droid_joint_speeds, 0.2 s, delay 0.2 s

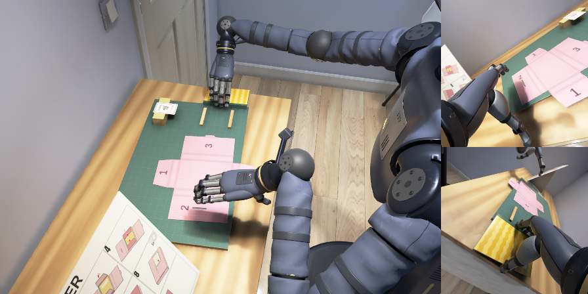R joints 56 34 -36 46 92 -100 -98, 584 -301 22, -2 13 -99, -18 97 13, 96, tips 15 -10 124, 21 103 125, 4 101 126, -13 101 121, -28 99 105. L joints 33 39 -50 142 12 -106 73, 427 144 95, 16 -7 -99, -97 -19 -14, 96, tips 15 36 106, 21 -130 107, 4 -130 108, -13 -131 104, -31 -125 83. Torso joints 688. Base. Camera 269 675 872, 22 -64 -73, -95 -32 -1

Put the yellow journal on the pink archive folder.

[-0.01, 0.10, -0.07, 0.53, -0.15, 0.05, 0.39, 0.15, 0.000, 0.000, 0.000, -0.003, 0.005, -0.003, 0.000, 0.000, 0.000, 0.000, 0.000, 0.000, 0.000, 0.000, 0.000, 0.00, 0.00, 0.00, 0.00, 0.00, 0.00, 0.00, 0.00, 0.000, 0.000, 0.000, 0.000, 0.000, 0.000, 0.000, 0.000, 0.000, 0.000, 0.000, 0.000, 0.000, 0.000, 0.000, 0.000, 0.000, 0.000, 0.00]
